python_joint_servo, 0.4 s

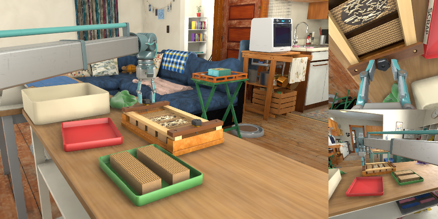R joints -30 93 265 263 0 -93 138, 905 490 901, 0 0 -100, -95 32 0, 40. Torso joints 591. Camera 332 -503 1179, 53 80 -27, 83 -55 0
arm.servo_j([-0.521, 1.619, 0.265, 0.263, 0.000, -1.625, 2.413])
arm.gripper.move(0.040)
torso.move(0.591)

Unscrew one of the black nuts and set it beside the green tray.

arm.servo_j([-0.521, 1.619, 0.264, 0.263, -0.001, -1.622, 2.764])
arm.gripper.move(0.028)
